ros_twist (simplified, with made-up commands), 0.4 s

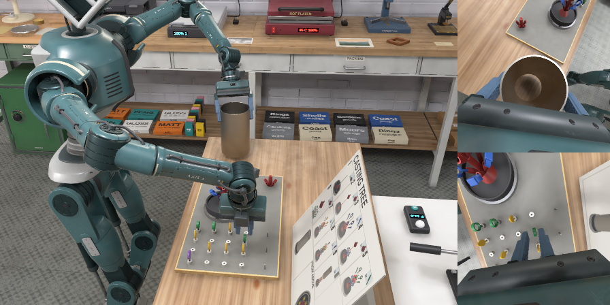R 533 -332 70, 0 28 -96, 100 0 -1, 20. L 455 147 148, 14 -54 -83, -96 -26 0, 99. Base. Camera 631 -1253 866, -12 85 -52, 99 13 -2

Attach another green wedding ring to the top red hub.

right_twist: {linear: {x: 0.001, y: -0.003, z: -0.040}, angular: {x: 0.00, y: 0.00, z: 0.00}}
right_gripper: {position: 0.020}
left_twist: {linear: {x: 0.000, y: 0.000, z: 0.000}, angular: {x: 0.00, y: 0.00, z: 0.00}}
left_gripper: {position: 0.086}
cmd_vel: {linear: {x: 0.000, y: 0.000}, angular: {z: 0.000}}
